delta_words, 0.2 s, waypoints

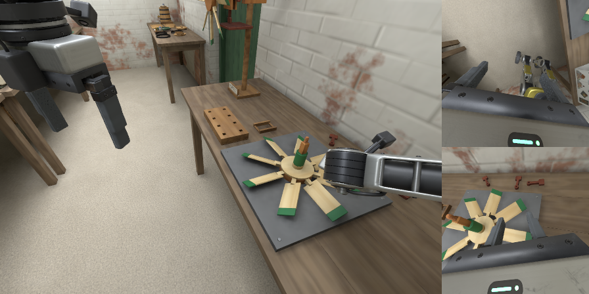R 336 371 348, 59 62 52, 66 0 -75, 46. L -195 163 238, 0 100 0, 94 0 -34, 110. Base. Camera 539, 0 63 77, 100 0 0

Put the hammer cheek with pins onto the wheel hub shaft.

R right 1 near 1 L right 0 B502500459
